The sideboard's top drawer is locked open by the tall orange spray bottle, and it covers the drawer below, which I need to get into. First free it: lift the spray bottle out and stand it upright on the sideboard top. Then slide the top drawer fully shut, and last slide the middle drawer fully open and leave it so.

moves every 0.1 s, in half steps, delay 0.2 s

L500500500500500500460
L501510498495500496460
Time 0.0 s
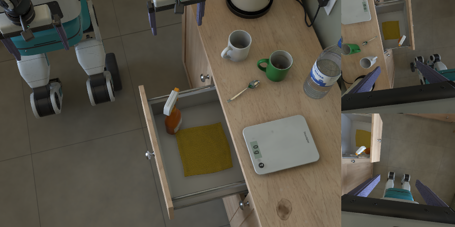C567 R405776417500600500403500475128e344738448 L501786444500600500403500475128e481745511

L504524495486500492460e526526535
L509542492480500487500e537542554
L513558490475498480500e532546566
L515568491473496479460
L516572492470498479466
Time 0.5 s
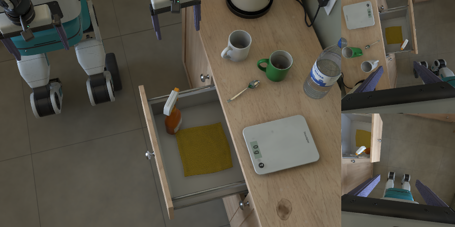C567 R405776417500600500403500475128e344738448 L503793442508599489403505475099e485750518

L519580492471502482500
L519586492471508485500e525584562
L514580488476518492500e514576557
L505568486481528498500e510566543
L498560480486532505500
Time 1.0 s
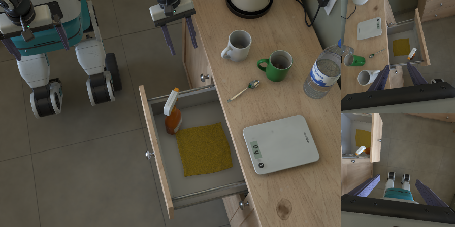C567 R405776417500600500403500475128e344738448 L507815440524589462404515475054e494770537

L492554478489532507500
L487550477492532507500
L483548476494534508500
L479550471493534509500
L476550469491532508500
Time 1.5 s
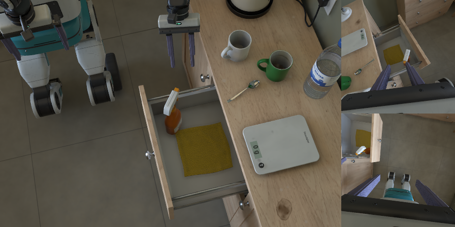C567 R405776417500600500403500475128e343738448 L505832433503584446401508507054e497785544

L476550469488532506500
L479548471486530505500
L484542478486526505500
L491530483488520503500
L496518489492512501500
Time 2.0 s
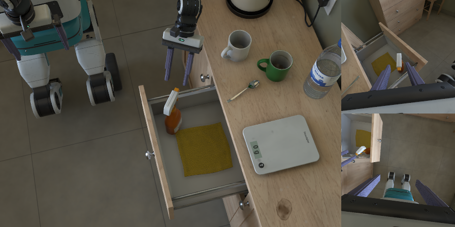C567 R405776417500600500403500475128e343738448 L499846425481577439407504535054e500791540

hold
hold
L498502499
L493512487500502500500
L487524472
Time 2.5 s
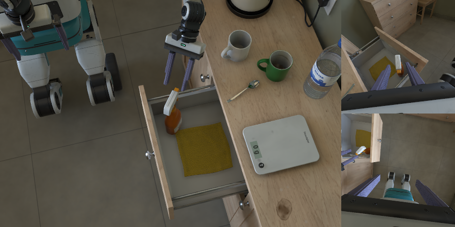C567 R405776417500600500403500475128e343738448 L499848423477575437409506540054e501793540

L485538461500502500500
L485544458500504500500
L485542463
L488536470
L493524479
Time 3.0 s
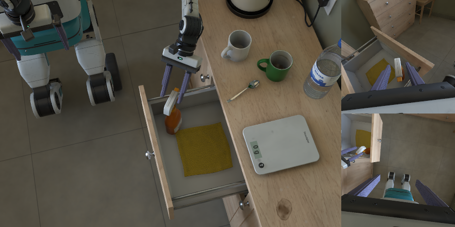C567 R405776417500600500403500475128e343738448 L494858414475574438410505543054e506799530

L496514489
L498506496
L498502499
hold
hold
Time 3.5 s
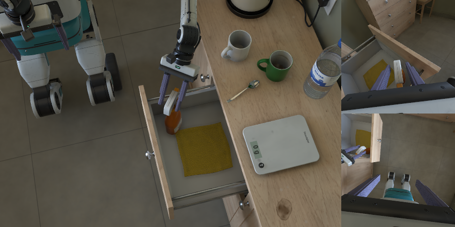C567 R405776417500600500403500475128e343738448 L493862411475574438410505543054e507801527

L500500500500500500460
L500500500500500500460
L500500500500500500460
hold
L500500500500500500460
L500500500500500500475
L500496500
L500482500
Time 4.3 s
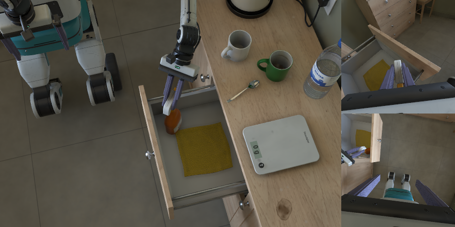C567 R405776417500600500403500475128e343738448 L493862411475574438410505543024e507801527

L502466501500498500500
L504450498500492500500
L507440498498484499500
L512428497497474500500
L518418494499468502500
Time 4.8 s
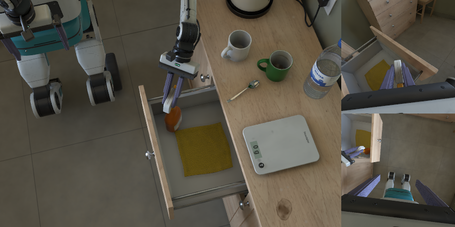C567 R405776417500600500403500475128e344738448 L494856411477575438409505540024e507800527

L525410491499470502500
L531404486496472502500
L537402485496476502500
L539402482497478500500
L546406480497482500500
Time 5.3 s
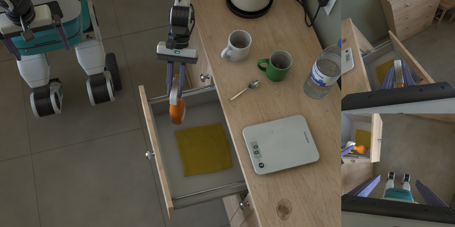C567 R405776417500600500403500475128e344738448 L500834409494576435401504514024e507800526

L552410479496484502500
L559416480496486502500
L566420480497488500500
Re500502500 L576430481497488500500e496484436
L585442482496488499500
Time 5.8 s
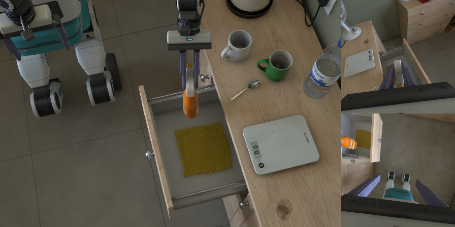C567 R405776417500600500403500475128e343738448 L513809405504576435400502497024e510807506

L594454487496486499500
L597466489498484499500
L602480496500482500500
L604490503500480500500
L605500511498476499500
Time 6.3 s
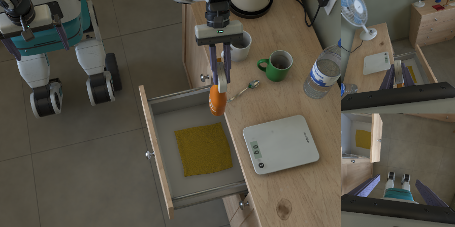C567 R405776417500600500403500475128e344738448 L537795401511576436401501485024e508800489

L605508516498470499500
L598514521501466498500
L588516520501466498500
L574518522501466498500
L560518521500466500500
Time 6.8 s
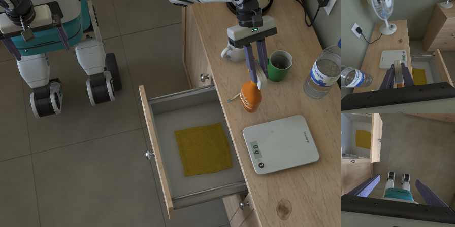C567 R405776417500600500403500475128e344738448 L565796405525576440408500461024e505793483

L543516516501468498500
L529514512501472498500
L514512508500480500500
L506510505500488500500
L502504501
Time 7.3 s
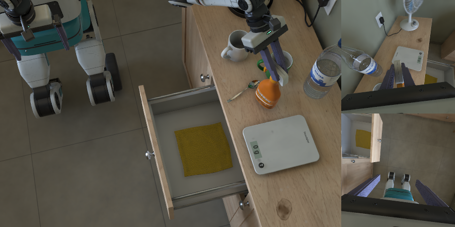C567 R405776417500600500403500475128e344738448 L580802410542577452424500434024e505794482

hold
hold
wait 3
L497494500
hold
hold
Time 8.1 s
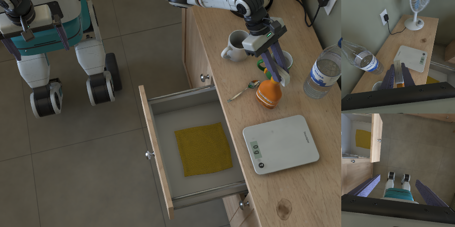C567 R405776417500600500403500475128e344738448 L581804410545577454428500431024e505795483

hold
L499498502
L499502502
L499506502
L497508500
L499508502
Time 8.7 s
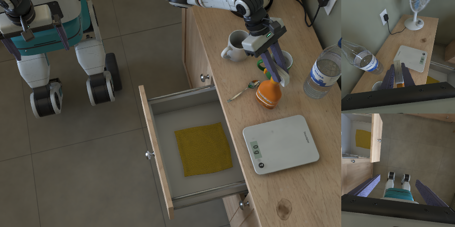C567 R405776417500600500403500475128e344738448 L581805410545577454428500431024e506796483

L499506502
L499512502
L500498500
hold
hold
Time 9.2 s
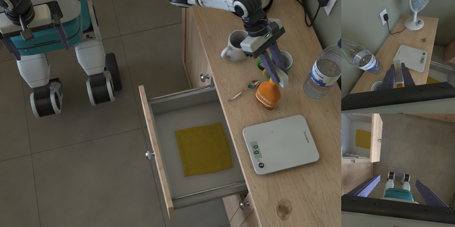C567 R405776417500600500403500475128e344738448 L581806410545576453428500431024e506798484

hold
hold
hold
L500500500500500500530
hold
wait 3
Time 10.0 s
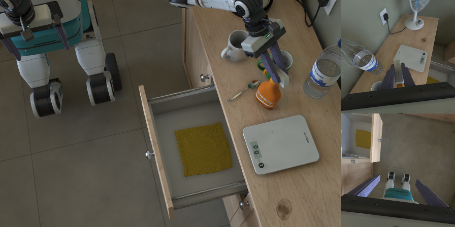C567 R405776417500600500403500475128e344738448 L581806410545577454428500431024e506797484

hold
L499498502
L495482506
L490462510500498500500
L481448508500492500500
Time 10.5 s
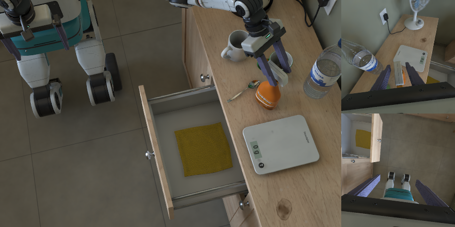C567 R405776417500600500403500475128e344738448 L581806410545577454428500431054e506797484

L472444501500486503500
L453456476500480503500
L435472450500476503500
L430488433500476503500
L432496432499478502500
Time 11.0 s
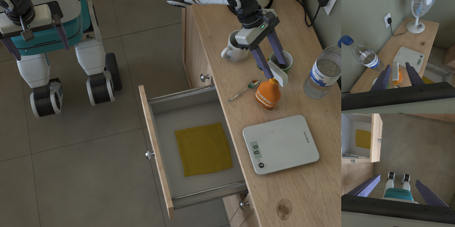C567 R405776417500600500403500475128e344738448 L572792408549577459437499422054e502791476

L432506432494480501500
L433514430493482499500
L433522430493484499500
L432528432490484500500e478516463
L433532433487484500500e479518466
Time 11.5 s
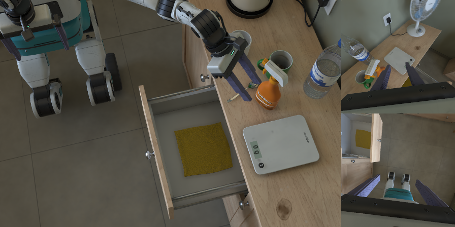C567 R405776417500600500403500475128e344738448 L555793391555576466453496412054e497791465

L435536437487484500500e475522463
L433542440487484500500e474528465
L433544443486484499500e475530468
L432548447486484499500
L431552449484484501500
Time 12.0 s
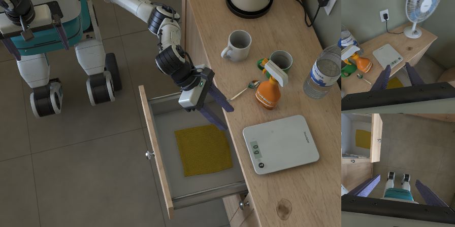C567 R405776417500600500403500475128e344738448 L536802372561572468467486407054e490797455

L430556453486484502500
L431558459486484502500
L430560463486484502500
L430562466486486502500
L431562469486486502500
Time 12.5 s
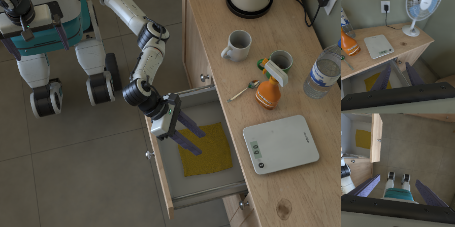C567 R405776417500600500403500475128e344738448 L517817359566568468483472405054e481807446

L430564473486486505500e460530476
L427566476486486505500e461530482
L429568480486486505500
L428570485488486506500
L430570489487486507500
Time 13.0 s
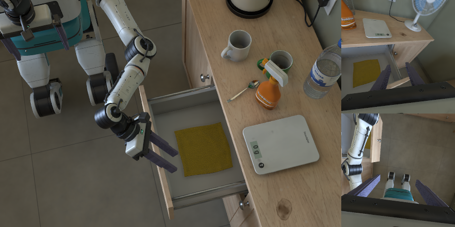C567 R405776417500600500403500475128e344738448 L498835350569565469497460409054e470816439

L435572492485484509500
L442570496487482510500
L463556499490484510500
L485540503492488507500
L496522502495494504500
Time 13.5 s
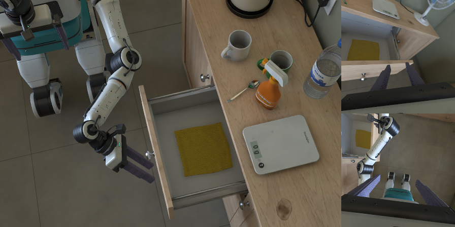C567 R405776417500600500403500475128e343738448 L479854347569566471514449415054e457826435

hold
hold
hold
hold
hold
L502500501
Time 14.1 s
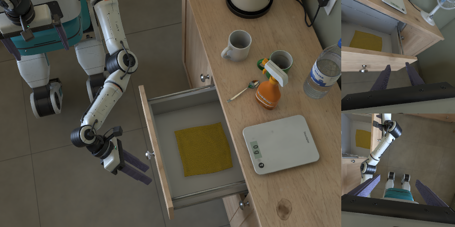C567 R405776417500600500403500475128e343738448 L477860347569567473521446419054e455829436

L503500500
hold
L500500500
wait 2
R500504500 L500504500
R500516500e500518500 L500516500e506512499
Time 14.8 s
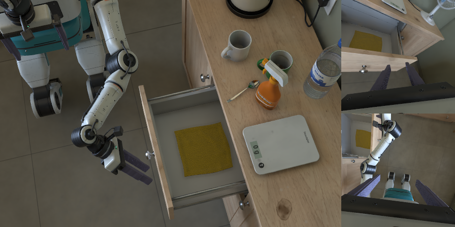C567 R405776417500600500403500475128e343738448 L478860347569567473521446419054e455829436

R500532500e500536500 L500534500e506528499
R500546500e497542500 L500546500e502542501
R500552500e494538501 L500550500e499546502
R500546500e497538500 L500546500e499544502
R500540500e500540500 L500540500e500540500
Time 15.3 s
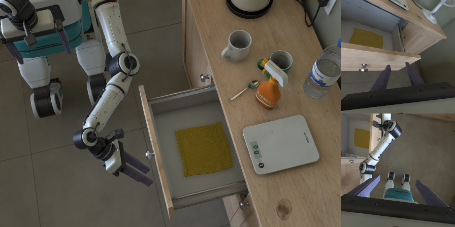C567 R405785417500600500403500475128e343746448 L478868347569567473521446419054e456837436

R500532500e503542500 L498532499e501536498
R500518500e508538499 L500520500e501526498
R500506500 L500506500
hold
hold
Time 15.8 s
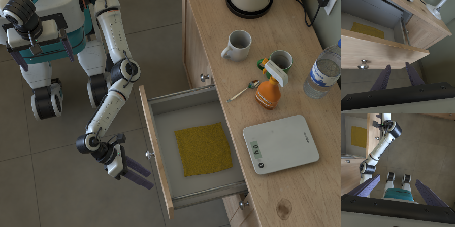C567 R405793417500600500403500475128e343755448 L478877347569567473521446419054e456845436

hold
hold
L519502505
L540502511
L551500512
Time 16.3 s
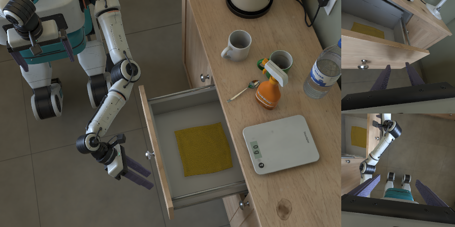C567 R405793417500600500403500475128e344755448 L478877347569567473521446419054e456845436

L556500513501498498500
L569500518
L597500525501496496500
L613500530501496493500
L618500531e560498534
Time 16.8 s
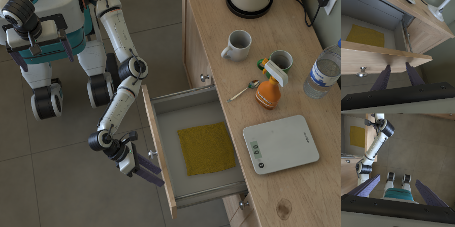C567 R405793416500600500403500475128e343755448 L489877350568568472521446418054e464847439

L622500532502496494500
L624500533502494494500
L622500532
L621500533501496493500
L621500533501494493500
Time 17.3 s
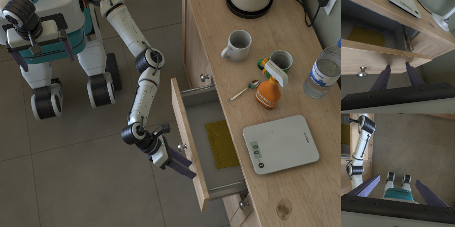C567 R405793417500600500403500475128e343755448 L519877358570566474521446419054e480847450

L614500533e531484522
L598500528501496496500e526484518
L580500524501496496500
L558500520501496496500
L545500517
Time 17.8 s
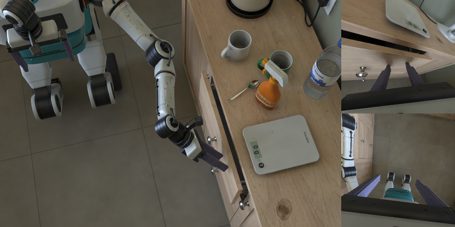C567 R405793417500600500403500475128e343755448 L543877364572565475521445419054e486844455

L536500515
L533500513
L524500511502496497500
hold
hold
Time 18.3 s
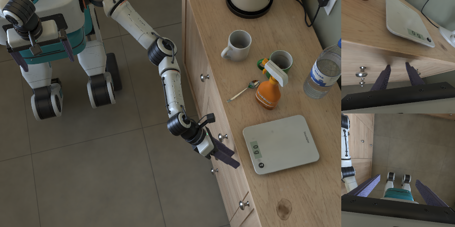C567 R405793417500600500403500475128e343755448 L552877366573564475521445419054e488843456

L494510508503498500510
L470526509506498502500
L453556512508500503500
L457580520508500506500
L471596531508500506500e503536522
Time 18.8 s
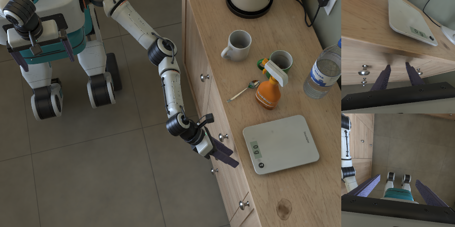C567 R405793417500600500403500475128e343755448 L549879367572565477522447418062e487845456

L479600537508500506500
L485600539507502508500
L488598541507502508500
L491596544508502506500
L496596545508502506500
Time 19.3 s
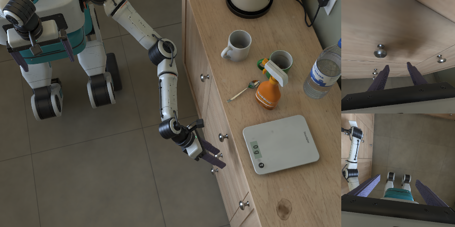C567 R405793417500600500403500475128e343755448 L541908377568571481524455414064e488858465

L496596548505502506500e504526531
L496596548505502506500
L497594543505504506500
L502590537505506506500
L515574519504504505500
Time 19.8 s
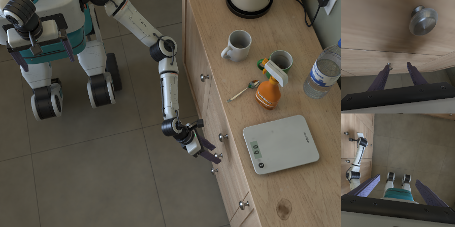C567 R405793417500600500403500475128e343755448 L539932388564575484524461411064e487864472

L526554502
L522532494
L514516495
L505506496
hold
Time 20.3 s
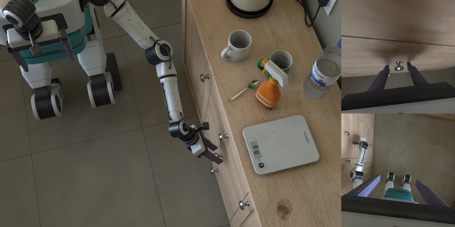C567 R405793417500600500403500475128e343755448 L544950393561578485524464410064e483868470

hold
hold
L500500500500500500460
L500500500500500500460
L500500500500500500460
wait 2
L500500500500500500460
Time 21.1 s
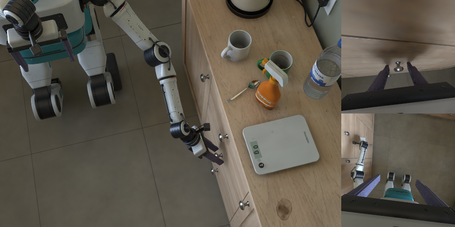C567 R405793417500600500403500475128e343755448 L544951392561578485523464410064e482868468

L500500503502500501490
L500500503502500501490
L499500502500500500490
L490500500
L480500497
L456500491
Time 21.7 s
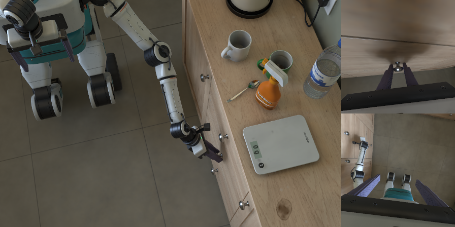C567 R405793417500600500403500475128e343755448 L544951392561578484523464410034e482868468

L434500484
L412500480e491510498
L402500477
L393500475
L391502474
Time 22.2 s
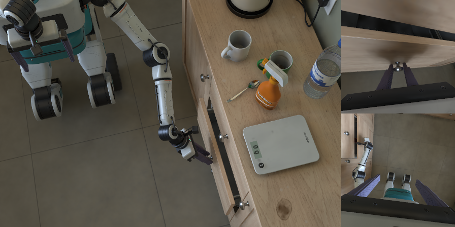C567 R405793417500600500403500475128e344755448 L531950389562577484523463410034e481870469

L388502474
L388502474
L387502473
L387502473e452506468
L387502473e450504466
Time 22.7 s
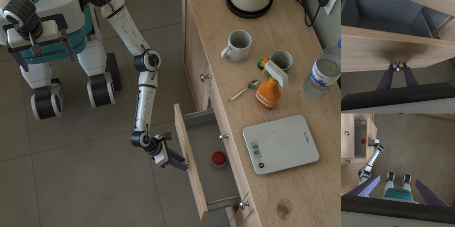C567 R405793417500600500403500475128e344755448 L505950382562577485523463410034e472874464

L390502472e445504467
L398502474e445502470
L409502477e450498473
L428502482e460498479
L443502486
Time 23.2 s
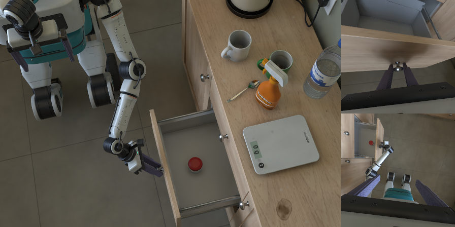C567 R405793417500600500403500475128e344755448 L480950376563576485523463410034e458876456

L454502487
L459502488
L463502489
L469502491
L475502493
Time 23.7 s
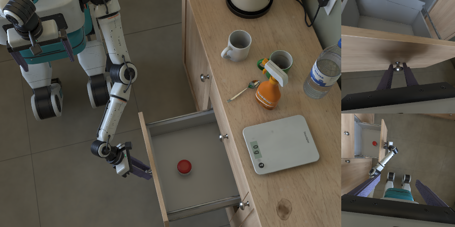C567 R405793417500600500403500475128e343755448 L470950373563576485523463410034e449875451

hold
hold
L500500500500500500500
hold
hold
hold
L500500500500500500536
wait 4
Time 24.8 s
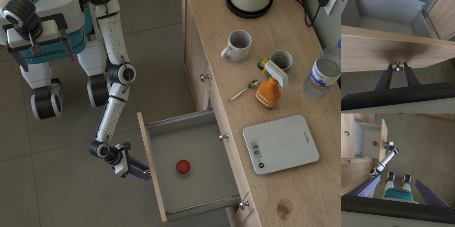C567 R405793417500600500403500475128e343755448 L470950373563576485523463410051e448875451

hold
L488494499500502503500
L461478498501502506500
L440464499
L438454502
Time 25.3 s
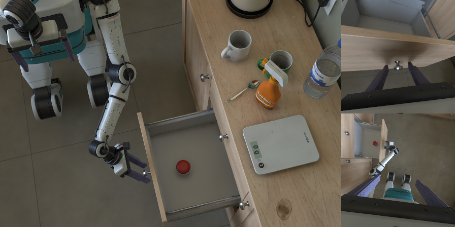C567 R405793417500600500403500475128e343755448 L468949373562577485523464410070e448875451

L449454506
L464466505
L478480503
L490490500
hold
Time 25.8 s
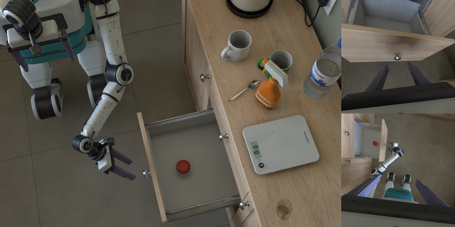C567 R405793417500600500403500475128e343755448 L453938374561578485523464410070e446875451

hold
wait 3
L499502502
hold
hold
hold
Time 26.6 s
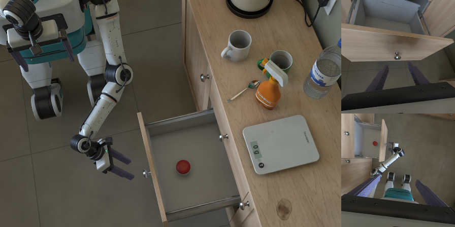C567 R405793417500600500403500475128e343755448 L453938374561578485523464410070e445875451

hold
hold
hold
hold
hold
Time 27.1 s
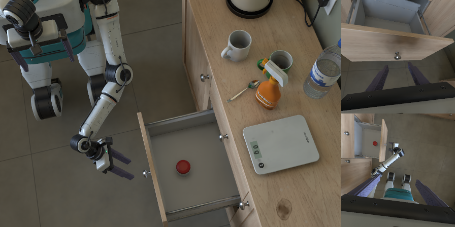C567 R405793417500600500403500475128e343755448 L453938374561578485523464410070e445875451

hold
hold
hold
hold
hold
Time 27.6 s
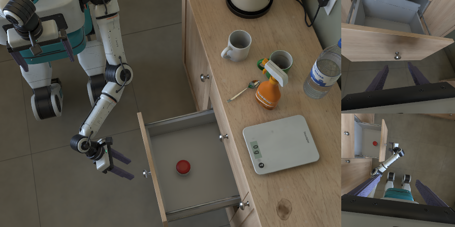C567 R405793417500600500403500475128e343755448 L453938374561578485523464410070e445875451

done
